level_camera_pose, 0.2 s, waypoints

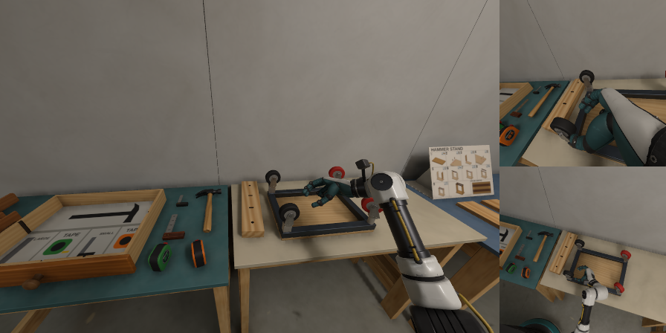R 222 379 478, -77 63 -11, -13 1 99, 52, tips 16 13 124, 24 81 125, 6 80 125, -10 41 65, -21 39 59. Base. Camera 572, 1 47 88, 100 -1 0
R556595370423563489487501599052t500500500i500500500m500500500r500500500l500500500 B500500500

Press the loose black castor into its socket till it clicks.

R555595369423563489487501599052m500501500
